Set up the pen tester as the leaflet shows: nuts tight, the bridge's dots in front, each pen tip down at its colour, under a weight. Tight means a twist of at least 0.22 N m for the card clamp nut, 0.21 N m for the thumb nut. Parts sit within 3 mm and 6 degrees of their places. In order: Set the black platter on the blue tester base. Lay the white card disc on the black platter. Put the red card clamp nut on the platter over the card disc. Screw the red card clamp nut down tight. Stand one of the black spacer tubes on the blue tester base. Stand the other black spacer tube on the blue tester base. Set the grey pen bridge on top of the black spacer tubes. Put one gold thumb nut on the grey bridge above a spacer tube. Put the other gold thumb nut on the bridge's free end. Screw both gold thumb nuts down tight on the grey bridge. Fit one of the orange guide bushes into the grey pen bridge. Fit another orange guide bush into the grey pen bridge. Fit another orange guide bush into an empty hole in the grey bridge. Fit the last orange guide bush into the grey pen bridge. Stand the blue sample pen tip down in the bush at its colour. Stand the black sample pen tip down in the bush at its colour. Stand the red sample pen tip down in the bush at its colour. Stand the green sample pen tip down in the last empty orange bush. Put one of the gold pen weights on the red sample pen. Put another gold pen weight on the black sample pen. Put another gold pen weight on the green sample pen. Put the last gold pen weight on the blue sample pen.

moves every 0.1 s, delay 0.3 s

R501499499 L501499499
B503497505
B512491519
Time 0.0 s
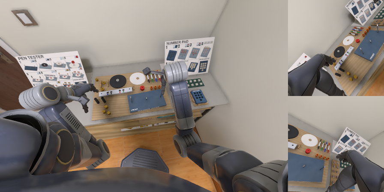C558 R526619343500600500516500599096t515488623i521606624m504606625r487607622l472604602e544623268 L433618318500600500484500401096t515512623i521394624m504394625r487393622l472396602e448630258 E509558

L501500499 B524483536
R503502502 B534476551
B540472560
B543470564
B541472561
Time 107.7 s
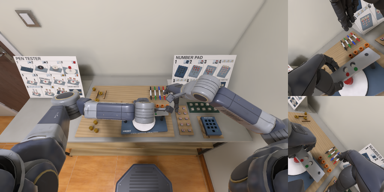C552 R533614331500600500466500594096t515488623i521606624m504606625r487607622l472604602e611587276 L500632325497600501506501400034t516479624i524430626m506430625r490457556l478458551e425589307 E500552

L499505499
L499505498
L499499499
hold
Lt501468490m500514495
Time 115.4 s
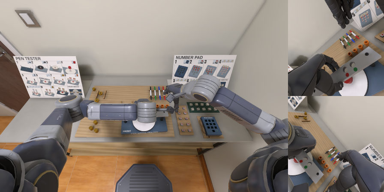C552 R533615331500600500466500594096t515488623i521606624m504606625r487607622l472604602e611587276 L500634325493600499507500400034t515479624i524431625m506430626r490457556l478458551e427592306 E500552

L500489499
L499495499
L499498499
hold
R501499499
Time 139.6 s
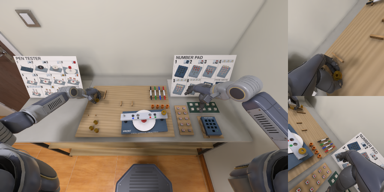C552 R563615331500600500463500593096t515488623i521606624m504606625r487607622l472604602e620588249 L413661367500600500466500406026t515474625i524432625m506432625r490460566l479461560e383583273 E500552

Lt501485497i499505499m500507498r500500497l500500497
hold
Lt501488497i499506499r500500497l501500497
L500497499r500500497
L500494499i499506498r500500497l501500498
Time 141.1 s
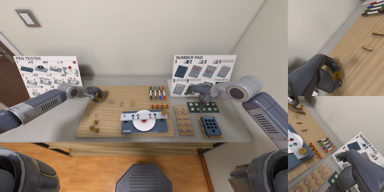C552 R563615331500600500463500593096t515488623i521606624m504606625r487607622l472604602e620588249 L423650360500600500467500406022t516471624i524434625m506433625r490459557l479459552e378573270 E500552

L539481471500499500500
L539482471500498500500
L539482471
L538482471499499500500e508505516
L535484473e509503519
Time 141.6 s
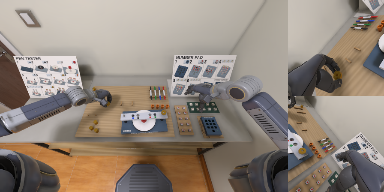C552 R563615331500600500463500593096t515488623i521606624m504606625r487607622l472604602e620588249 L444640344500600500469500405022t515471624i524434625m506433625r490457556l478458551e377572267 E500552

L532485476500499500500e511504521
L527488479
L522492482
L515497487
L509501492
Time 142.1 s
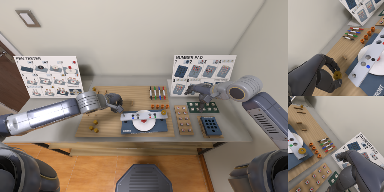C552 R563615331500600500463500593096t515488623i521606624m504606625r487607622l472604602e620588249 L463631329500600500471500404022t515471624i524435625m506433625r490457556l478458551e381576275 E500552

L504501496
L501500498
hold
hold
hold
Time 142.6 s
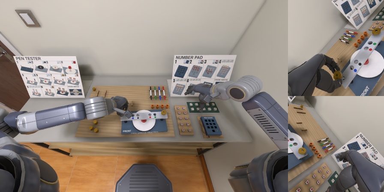C552 R563615331500600500463500593096t515488623i521606624m504606625r487607622l472604602e620588249 L471629324500600500471500404022t515471624i524435625m506433625r490457556l478458551e385579281 E500552

hold
L499500499
hold
L499500499
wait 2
L500500499
L500502499
L500504499
L500505498
L500505498
L499504498
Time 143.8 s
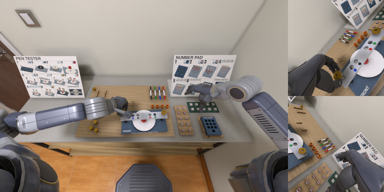C552 R563615331500600500463500593096t515488623i521606624m504606625r487607622l472604602e620588249 L470630324500600500471500404022t515471624i524435625m506433625r490457556l478458551e385579280 E500552

L499504499
L500504499
L500504499
L500504499
L499504499
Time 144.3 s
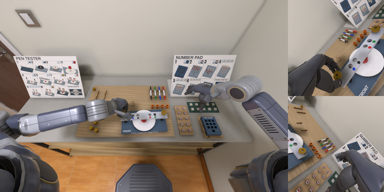C552 R563615331500600500463500593096t515488623i521606624m504606625r487607622l472604602e620588249 L470633323500600500471500404022t515471624i524435625m506433625r490457556l478458551e385581280 E500552

L499504499500500499500
L500504499
L500504499
L500503499
hold
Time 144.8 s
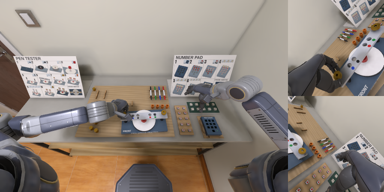C552 R563615331500600500463500593096t515488623i521606624m504606625r487607622l472604602e620588249 L470635323500600500471500404022t515471624i524435625m506434625r490457556l478458551e385582279 E500552

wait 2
Ri501500500r500495501
Ri502500500m501500500r500472499l501485506
Ri503500500m502500500r501440477l505454502
Rr502443452l507438477 Lt500484495
Rr505470449l506455454
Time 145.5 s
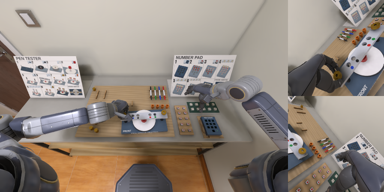C552 R563615331500600500463500593096t515488623i521606624m504606625r487605622l472604602e620588249 L471637323501600500471500404022t515471624i524435625m506434625r490457556l478458551e386583278 E500552

Rr502494473l504484459
Rr500500493
Rr500500496l501500495
R497501499t500506501i500490501m500493500l501501498
R489504498t500512501i500485501m500488500
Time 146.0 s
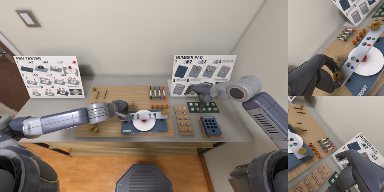C552 R563615331500600500463500593096t515488623i524606624m506606625r490540570l478537566e620588249 L471637323501600500471500404022t514471624i524435625m506434625r490457556l478458551e386583278 E500552

R479508496500499500500t500512501i500487500m500488500
R469512495t500513500i500488500m500488500
R463515495500499500500t500512500i500488500m500488500
R459517495t500513500i500487500m500488500e490510524
R459517495501499500500t500512500i500490500m500488500
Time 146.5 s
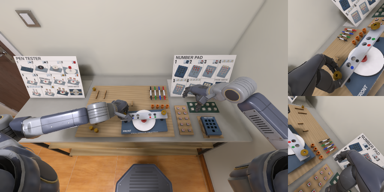C552 R559617331500600500462500593079t515499624i524591625m506595625r490540566l479539560e619589251 L470637324501600500471500404022t514471624i524435625m506434625r490457556l478458551e385583278 E500552

R462515495t500510500i500495500m501490500
R468513495500499500500t500503500i500497500m501495500
R474511496t500502500m500497500
R481510497t500502500i500497500m500498500
R487509497t500501500i500499500m500499500
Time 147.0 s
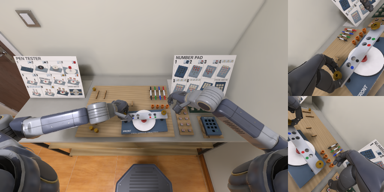C552 R538626329500600500461500592043t515517624i524574625m506576625r490540566l479539560e612595264 L471637323501600500471500404022t514471624i524435625m506434625r490457556l478458551e386583278 E500552

R493506498t500501500i500501500
R497503499
Ri500501500
hold
hold
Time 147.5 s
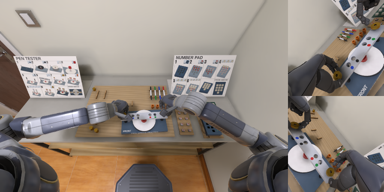C552 R528631327500600500460500592038t515520624i524572625m507573625r490540566l479539560e607600269 L471637323501600500471500404022t514471624i524435625m506434625r490457556l478458551e386583278 E500552

R499506499 L500501499t500490498i499504499m501504499
R498512498 Lt500498500i500501500m500501500
R499513499e500503496 Lt500501500i500499500m500499500
R500511498 Lt500502500i500497500m500498500
R502506494 L499502494t500503500i500496500m500496500e499497500
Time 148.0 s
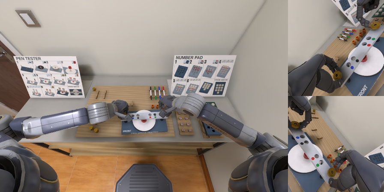C552 R527633327500600500460500592039t515520624i524573625m507573625r490540566l479539560e607600269 L471637323501600500471500404023t514472624i524435625m506433625r490457556l478458551e386583278 E500552

R505502490 L499501490t500507500i500494500m500494500r500501501l500501501e500499498
R510500494 L506500489t500506500i500495500m500494500r500500503e504504503
R515500500 L513500489i500497500m500497500r500501504l501502505
R519500499i499496500m500497499 L515500487t501501500r500503504l501501504
R519500495 L512500485500500501500i499500500m501503499r500502505l501501506
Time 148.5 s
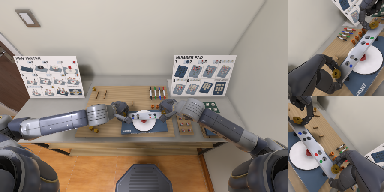C552 R529637325500600500460500592041t515520624i524575626m507576626r490540566l479539560e608602265 L470637321501600500472500404036t514478625i524427625m506425625r490458557l478459551e385583277 E500552

R512500487i499491499 L503500483i500501500m501504499r500500504
R504499482i499490499 L494499484m501504499r500499503l500501503
R494499482i500489498 L486499490m500503500r500500502
R487499485500499500500 L482500496l500500501
R481499487 L478501502m498504500r500501501
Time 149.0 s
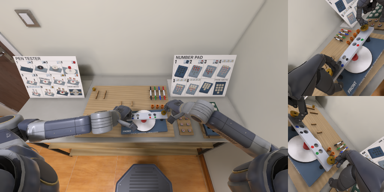C552 R536637323500600500461500592040t515520624i523578626m507573625r490540566l479539560e611600257 L474637314500600500471500404040t515480625i524427625m507423625r490459564l479461558e388586280 E500552

R480501492i501503501 L476502507m498501500e486485484
R477501494i501504501m501502501 L476503512m498496502r500500501e488484487
R476502497i500505501 L481503514m498492503
R480503505m502511504 L487503518i499495501m499493502
R486504513m501512504 L495503520i500490502m500499500
